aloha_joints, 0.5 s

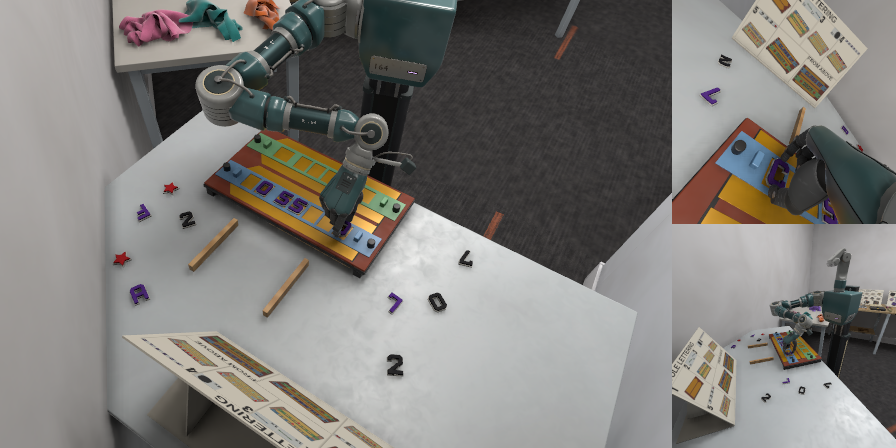R joints 78 31 -93 123 41 -102 109, 466 -29 25, 0 -1 -100, 94 -34 1, 23, tips 15 21 124, 16 72 125, 7 45 63, -10 42 56, -22 42 51. Torso joints 703. Base. Camera 1121 36 886, -60 -8 -79, -21 98 6
[1.354, 0.545, -1.615, 2.151, 0.718, -1.788, 1.902, 0.24, 0.015, 0.021, 0.124, 0.016, 0.072, 0.125, 0.007, 0.045, 0.063, -0.010, 0.042, 0.056, -0.022, 0.042, 0.051, 0.703, 0.000, 0.000, 0.000]

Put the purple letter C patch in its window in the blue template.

[1.344, 0.544, -1.622, 2.148, 0.706, -1.783, 1.906, 0.09, 0.016, 0.024, 0.124, 0.016, 0.069, 0.125, 0.007, 0.045, 0.063, -0.010, 0.042, 0.056, -0.022, 0.042, 0.051, 0.703, 0.000, 0.000, 0.000]
